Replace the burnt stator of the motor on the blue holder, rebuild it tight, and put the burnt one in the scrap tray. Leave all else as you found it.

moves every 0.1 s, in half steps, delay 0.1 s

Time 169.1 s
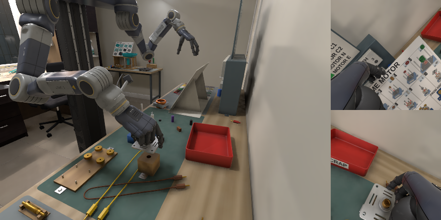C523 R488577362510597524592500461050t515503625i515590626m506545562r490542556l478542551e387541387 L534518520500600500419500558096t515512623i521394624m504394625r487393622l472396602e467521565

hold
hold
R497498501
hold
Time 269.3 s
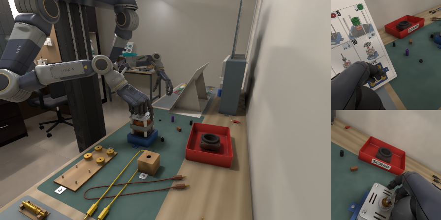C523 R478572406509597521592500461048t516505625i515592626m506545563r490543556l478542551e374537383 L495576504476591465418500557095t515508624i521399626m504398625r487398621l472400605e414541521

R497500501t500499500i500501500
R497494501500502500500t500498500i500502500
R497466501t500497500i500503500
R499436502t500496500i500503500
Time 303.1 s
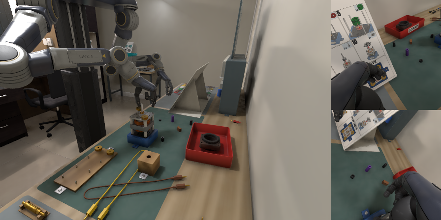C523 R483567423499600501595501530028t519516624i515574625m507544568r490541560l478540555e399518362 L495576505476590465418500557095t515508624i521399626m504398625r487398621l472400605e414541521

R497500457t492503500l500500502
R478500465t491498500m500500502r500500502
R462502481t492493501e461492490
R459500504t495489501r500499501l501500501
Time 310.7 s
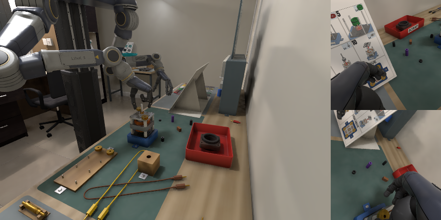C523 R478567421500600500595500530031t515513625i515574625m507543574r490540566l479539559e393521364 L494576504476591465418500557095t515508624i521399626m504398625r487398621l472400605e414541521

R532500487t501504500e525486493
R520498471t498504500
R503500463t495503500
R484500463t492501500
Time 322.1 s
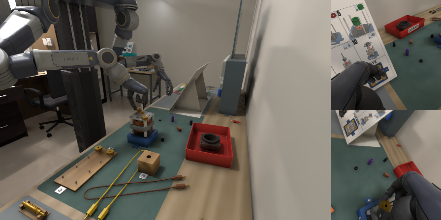C523 R473568418499600501597501522006t516532623i516562625m507544567r491540559l479540554e385522364 L495576505476590465418500557095t515508624i521399626m504398625r487398621l472400605e414541521

R499498491498504499500t500505499
Rm500501498r500501499l500501499
Rl500501499
R498500499500500500500r500501499
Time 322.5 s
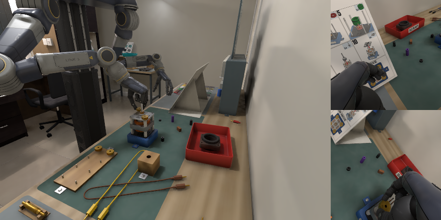C523 R474568418500600501599500513007t516531624i516562625m507544563r490541557l478541551e385525367 L495576505476590465418500557095t515508624i521399626m504398625r487398621l472400605e414541521

Rr500501499
R497498497t501506498i501491497r500502499
hold
R497500501500500500500
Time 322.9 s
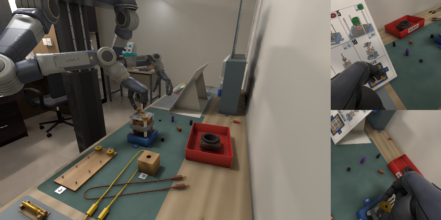C523 R474568418500600502599500513007t516531623i516561625m507545563r490543556l478541551e385525367 L495576504476590465418500557095t515508624i521399626m504398625r487398621l472400605e414541521

hold
Rt502508498i501491497
R498498499
R497500501500500500500
hold
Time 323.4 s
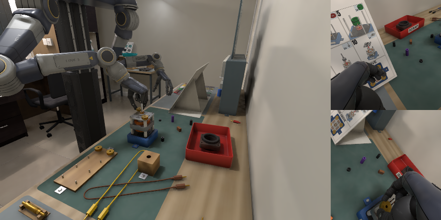C523 R474568418500600502599500513007t516531623i516561624m507545563r490543556l478541551e385525367 L495576504476591465418500557095t515508624i521399626m504398625r487398621l472400605e414541521

hold
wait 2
R498498493498500499500t500504500i500495499
R497498489496494499500t500501500i500499500
R497498491496466501500t500499500i500501500
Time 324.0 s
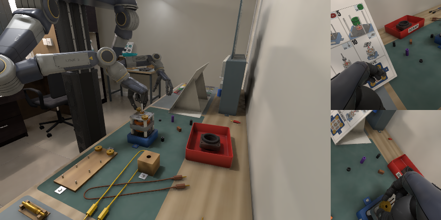C523 R474568418500600501599500514007t516531624i516562625m507545563r490543556l478541551e385525367 L495576505476590465418500557095t515508624i521399626m504398625r487398621l472400605e414541521

R499500491497436501500t499497499i500502499
R498500493500422500500t499496500i500502500
R499500496501418498500t499496500i500502500
R501498498501418498500i500501500e546442475
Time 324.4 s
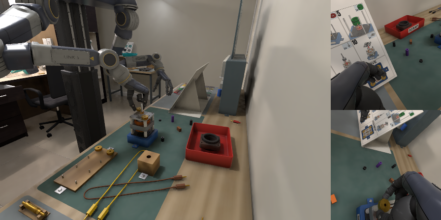C523 R473568417499600499582501557013t516528623i516566625m507545563r490543556l478541551e389511357 L495576504476591465418500557095t515508624i521399626m504398625r487398621l472400605e414541521

R502496501503426499500t500499500
R499496504503452499500
R499496504
Rt500498500i500502500m500499505r500499502l501498502
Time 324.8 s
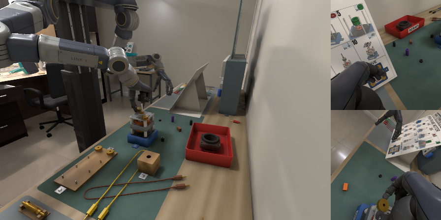C523 R474568417500600500550500587015t516526623i516567625m507545563r490543556l478541551e397504355 L495576504476591465418500557095t515508624i521399626m504398625r487398621l472400605e414541521

Ri500503500m500500506r500498506l500498505
Rt499497501i499503501m500500506r500498504l500499504
Rm499500506r500497504l500499503
R498500499r500498504l500500502
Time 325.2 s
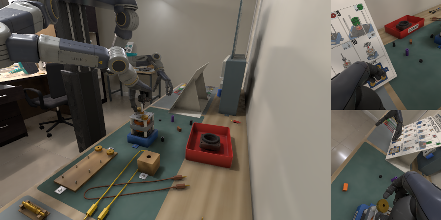C523 R474568417500600500550500587019t515523624i515570626m507544569r490541561l478540555e397504355 L495576504476591465418500557095t515508624i521399626m504398625r487398621l472400605e414541521

R498502499
Ri500500499m500500502l501500502
Rr500501502
Rl500500502
Rl500500502
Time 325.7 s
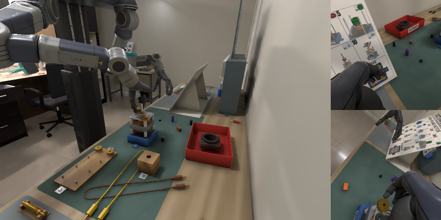C523 R474568416500600500550500587019t515523624i515570625m506544574r490540565l479539558e397504355 L495576504476591465418500557095t515508624i521399626m504398625r487398621l472400605e414541521

Rt500505500i499497500
hold
Rt500505500i500496500
Rt500505500i500496500
Ri500496500
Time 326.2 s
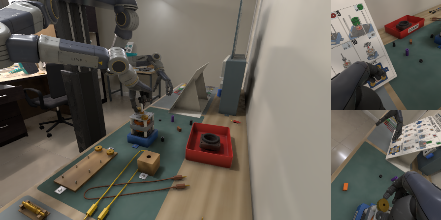C523 R474568416500600500550500587014t515527624i515568625m506544574r490540566l479539560e397504355 L495576504476591465418500557095t515508624i521399626m504398625r487398621l472400605e414541521

Rt500499500i500496500
Rt501505499i501496499
Rt501514496i502488497m500500498r500500498l500500498
R499500502500514500500t502523492i503480493m500500497r500500497l501500497
R499498502500538500500t502525491i503478492m500500497
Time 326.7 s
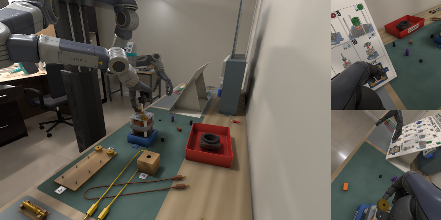C523 R474568416500600500550500587010t515529625i515565625m506544574r490540565l479539559e397504355 L495576504476591465418500557095t515508624i521399626m504398625r487398621l472400605e414541521

R497498501500554500500m500500497r500500497l501501497
R497500501500560500500i504478492m500500497r500500497
R499498502500560500500t505523492m500500497l500500498
R499498502500560500500m500500497r500500497l500500498
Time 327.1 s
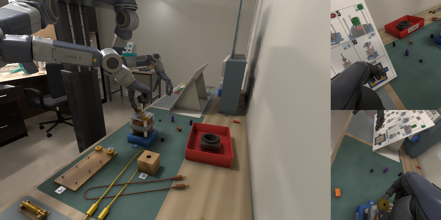C523 R474568416500600500577500564007t512531624i515564625m506544569r491540561l479540555e392505355 L495576504476591465418500557095t515508624i521399626m504398625r487398621l472400605e414541521

R500498500500560500500
R498498499500562500500t510524492m500500497r499501497l500501498
R498498499498548499500
R500498500498524499500t511523492m500500497l500501498
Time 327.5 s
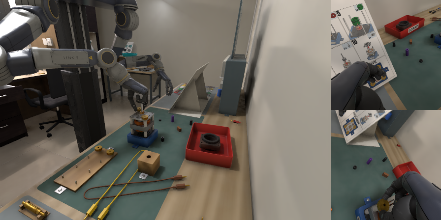C523 R474568417500600501597500524007t510531624i517563625m506544566r490540558l479540553e386519362 L495576504476591465418500557095t515508624i521399626m504398625r487398621l472400605e414541521

hold
Rt509524491i502480492m500501498r500501499l500501499
hold
hold
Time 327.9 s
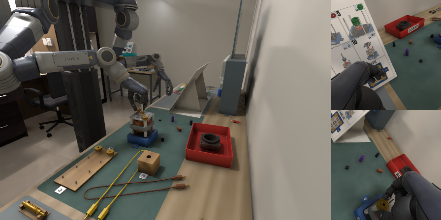C523 R474568416500600500599500514008t513531624i516563625m506544563r490541557l478541551e386522365 L495576504476591465418500557095t515508624i521399626m504398625r487398621l472400605e414541521

Rr500502499
R497498503
hold
hold
Rt506518494i503484495
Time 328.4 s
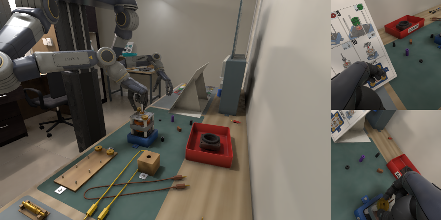C523 R474568416500600500599500514008t514531624i515563625m506545562r490543556l478542551e385522365 L495576504476591465418500557095t515508624i521399626m504398625r487398621l472400605e414541521

R499498504500496500500t502506499i501495499
R497498503499464502500t500499500i500501500
R497500503499430502500t500498500i499502500
R497500501502420501500t500497500i500502500
R501498498503424499500t500496500i500503500
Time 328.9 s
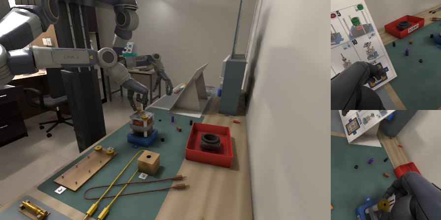C523 R473568417499600499592501540011t514530624i515567625m506545562r490543556l478542551e389513358 L495576504476591465418500557095t515508624i521399626m504398625r487398621l472400605e414541521

R501498498501428498500t500493500i500505500m500499505r500498504l501498502
R500498500501450498500t501495500i500503500m500499506l500499503
Rm500500506r500498507l501498506
Rm500500506r500500504
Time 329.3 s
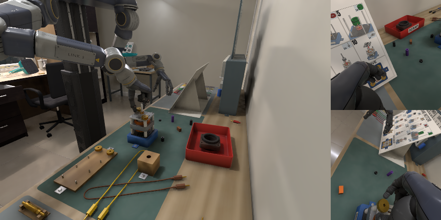C523 R474568417500600500561500579020t515523624i515571625m506544567r490541559l478540553e397500353 L495576504476591465418500557095t515508624i521399626m504398625r487398621l472400605e414541521

R497498501m500500502r500500502l500500502
Rt500503500i500498500m500499504r500499504l500500503
Rt500505500i500495500m500500503
R500500500500498500500t500505500
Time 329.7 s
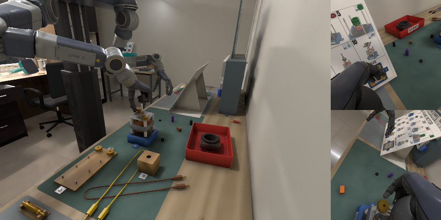C523 R474568417500600500561500579019t515523624i515570625m506544571r490541563l478540557e397500353 L495576504476591465418500557095t515508624i521399626m504398625r487398621l472400605e414541521

R499500502500500500500t500504500i500495500
Rt500504500i500495500
Rt500501500i500495500
Rt500499500i500494500
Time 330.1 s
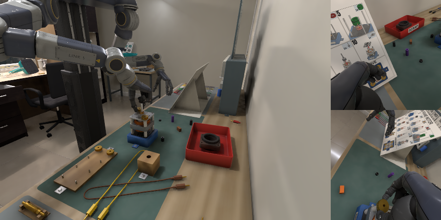C523 R474568417500600500561500579011t515528624i515564626m506544574r490540566l479539560e397500353 L495576504476591465418500557095t515508624i521399626m504398625r487398621l472400605e414541521

Rt501508498i501492498r500501499
R498500499500502500500t502518495i503484494m500500497r500500497l500500497
R496500499500524500500t503526491i504477490l501500497
R496500499499550502500m500500497r500500497
